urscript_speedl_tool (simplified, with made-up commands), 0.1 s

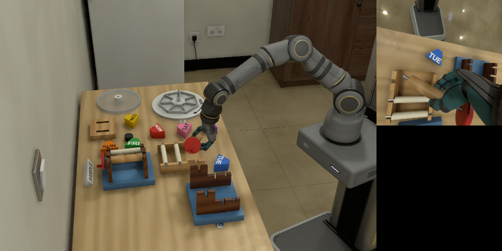R 29 982 1344, -66 68 32, 53 73 -43, 21, tips 13 22 105, 20 57 105, 5 56 105. Base. Camera 1887, 0 56 83, 100 0 0

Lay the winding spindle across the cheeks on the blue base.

speedl(in_tool([-0.047, -0.007, -0.052, -0.09, 0.01, 0.73]), a=5)
rq_move(234)
set_thumb([0.000, 0.000, 0.000])
set_index([0.000, 0.000, 0.000])
set_middle([0.000, 0.000, 0.000])
set_base([0.000, 0.000, 0.00])
